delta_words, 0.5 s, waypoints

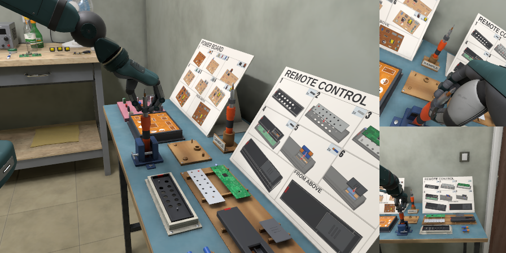R -112 271 744, -2 98 19, 100 0 9, 16, tips 16 31 123, 23 62 124, 6 62 124. Base. Camera 431, 1 40 92, 100 -2 0

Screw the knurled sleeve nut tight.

R right 1 up 1 away 1 tipnear 11 ccw 15 tipright 3 open 10t499496501i500504501m500505502 B500500500
